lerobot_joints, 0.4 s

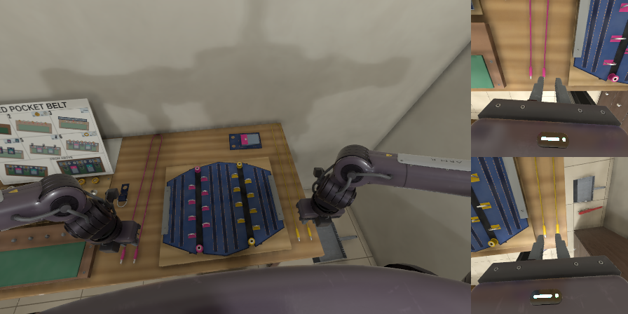R joints 66 69 -101 122 -65 -25 142, 311 -261 942, 1 0 -100, -4 -100 0, 23. L joints 86 70 -124 123 -58 -21 133, 308 281 943, 0 0 -100, -9 -100 0, 23. Torso joints 891. Base. Camera 126 -8 1591, 57 -7 -82, -12 -99 0
{"right_j1.pos": 66.2, "right_j2.pos": 68.8, "right_j3.pos": -101.2, "right_j4.pos": 122.5, "right_j5.pos": -64.8, "right_j6.pos": -25.0, "right_j7.pos": 141.5, "right_grip.pos": 21, "left_j1.pos": 86.4, "left_j2.pos": 69.9, "left_j3.pos": -124.3, "left_j4.pos": 123.1, "left_j5.pos": -57.6, "left_j6.pos": -20.6, "left_j7.pos": 132.6, "left_grip.pos": 21, "t1.pos": 891.0, "forward.pos": 0.0, "left.pos": 0.0, "turn_left.pos": 0.0}

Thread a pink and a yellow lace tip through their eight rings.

{"right_j1.pos": 62.0, "right_j2.pos": 62.4, "right_j3.pos": -105.2, "right_j4.pos": 115.1, "right_j5.pos": -57.2, "right_j6.pos": -27.7, "right_j7.pos": 137.9, "right_grip.pos": 21, "left_j1.pos": 76.5, "left_j2.pos": 68.4, "left_j3.pos": -123.3, "left_j4.pos": 116.2, "left_j5.pos": -48.7, "left_j6.pos": -23.4, "left_j7.pos": 125.5, "left_grip.pos": 21, "t1.pos": 890.8, "forward.pos": 0.1, "left.pos": -0.1, "turn_left.pos": 0.0}
